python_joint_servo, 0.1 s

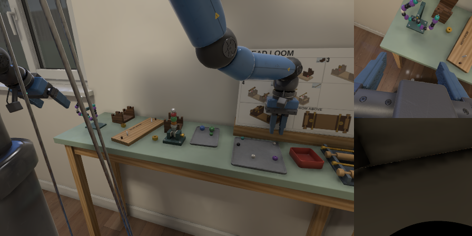R joints 67 26 57 0 -83 -41, 276 -677 886, 0 0 -100, -43 -90 0, 20. L joints -21 -33 130 -7 -54 11, 372 127 1008, 67 -15 -73, -22 -98 0, 94. Torso joints 831. Base. Camera -312 -246 1197, 92 -10 -37, -11 -99 -2
right.servo_j([1.170, 0.450, 1.001, 0.000, -1.453, -0.723])
right.gripper.move(0.020)
left.servo_j([-0.368, -0.576, 2.264, -0.122, -0.943, 0.184])
left.gripper.move(0.094)
torso.move(0.831)
base.move(0.000, 0.000, 0.000)

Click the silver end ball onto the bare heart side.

right.servo_j([1.172, 0.471, 0.928, 0.000, -1.401, -0.725])
